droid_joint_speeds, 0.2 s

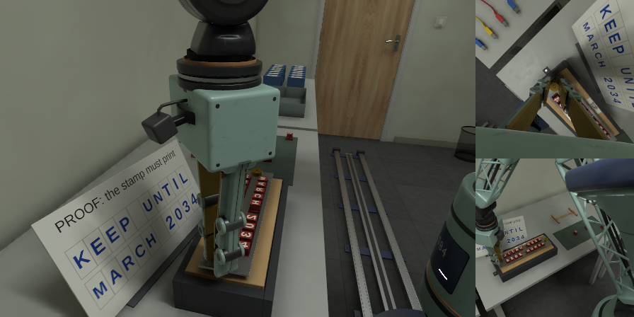R joints -29 29 118 0 34 -13, 599 309 108, 0 0 -100, 66 -75 0, 24. Torso joints 37. Base. Camera 512 624 413, 18 -88 -43, -98 -21 3

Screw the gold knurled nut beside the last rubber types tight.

[0.04, 0.00, -0.01, 0.03, 0.01, 1.52, 0.89, 0.000, 0.000, 0.000, 0.00]
